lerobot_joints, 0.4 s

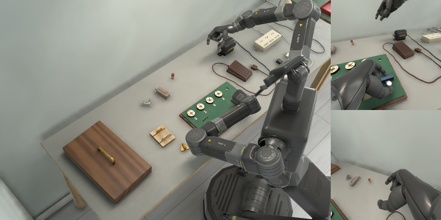R joints 0 129 -26 100 29 33 136, 483 -421 182, 14 69 -71, 98 -20 0, 33, tips 15 13 124, 14 80 125, 6 44 74, -10 40 66, -21 39 60. L joints 73 -6 -93 121 26 -80 111, 230 -241 50, -25 -50 -83, -90 43 1, 17, tips 16 -24 124, 16 -69 125, 7 -45 63, -10 -42 56, -22 -42 51. Torso joints 191. Base. Camera 191 958 1406, 23 -56 -80, -91 -41 3
{"right_j1.pos": -0.1, "right_j2.pos": 128.7, "right_j3.pos": -26.1, "right_j4.pos": 99.9, "right_j5.pos": 28.9, "right_j6.pos": 33.3, "right_j7.pos": 135.9, "right_grip.pos": 35, "right_thumb_x.pos": 14.8, "right_thumb_y.pos": 13.3, "right_thumb_z.pos": 124.4, "right_index_x.pos": 14.4, "right_index_y.pos": 79.6, "right_index_z.pos": 125.2, "right_middle_x.pos": 6.5, "right_middle_y.pos": 43.7, "right_middle_z.pos": 73.7, "right_ring_x.pos": -9.6, "right_ring_y.pos": 40.0, "right_ring_z.pos": 65.9, "right_little_x.pos": -21.3, "right_little_y.pos": 38.9, "right_little_z.pos": 59.7, "left_j1.pos": 73.4, "left_j2.pos": -6.4, "left_j3.pos": -92.5, "left_j4.pos": 121.1, "left_j5.pos": 25.9, "left_j6.pos": -79.9, "left_j7.pos": 111.1, "left_grip.pos": 18, "left_thumb_x.pos": 15.5, "left_thumb_y.pos": -24.3, "left_thumb_z.pos": 124.5, "left_index_x.pos": 15.6, "left_index_y.pos": -69.0, "left_index_z.pos": 125.1, "left_middle_x.pos": 6.6, "left_middle_y.pos": -44.6, "left_middle_z.pos": 62.7, "left_ring_x.pos": -10.0, "left_ring_y.pos": -42.3, "left_ring_z.pos": 56.2, "left_little_x.pos": -22.0, "left_little_y.pos": -42.3, "left_little_z.pos": 50.9, "t1.pos": 190.8, "forward.pos": 0.0, "left.pos": 0.0, "turn_left.pos": 0.0}

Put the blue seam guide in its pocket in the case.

{"right_j1.pos": -0.1, "right_j2.pos": 128.8, "right_j3.pos": -26.1, "right_j4.pos": 100.0, "right_j5.pos": 28.9, "right_j6.pos": 33.3, "right_j7.pos": 136.0, "right_grip.pos": 35, "right_thumb_x.pos": 14.7, "right_thumb_y.pos": 13.2, "right_thumb_z.pos": 124.4, "right_index_x.pos": 14.4, "right_index_y.pos": 79.7, "right_index_z.pos": 125.3, "right_middle_x.pos": 6.5, "right_middle_y.pos": 43.7, "right_middle_z.pos": 73.8, "right_ring_x.pos": -9.7, "right_ring_y.pos": 39.9, "right_ring_z.pos": 65.9, "right_little_x.pos": -20.6, "right_little_y.pos": 39.1, "right_little_z.pos": 59.8, "left_j1.pos": 71.0, "left_j2.pos": -5.9, "left_j3.pos": -92.4, "left_j4.pos": 120.9, "left_j5.pos": 24.2, "left_j6.pos": -79.9, "left_j7.pos": 109.4, "left_grip.pos": 2, "left_thumb_x.pos": 16.9, "left_thumb_y.pos": -42.5, "left_thumb_z.pos": 119.4, "left_index_x.pos": 17.1, "left_index_y.pos": -52.9, "left_index_z.pos": 121.2, "left_middle_x.pos": 6.6, "left_middle_y.pos": -44.6, "left_middle_z.pos": 62.6, "left_ring_x.pos": -10.5, "left_ring_y.pos": -41.8, "left_ring_z.pos": 56.8, "left_little_x.pos": -21.6, "left_little_y.pos": -42.3, "left_little_z.pos": 50.8, "t1.pos": 190.4, "forward.pos": -0.1, "left.pos": -0.1, "turn_left.pos": 0.0}
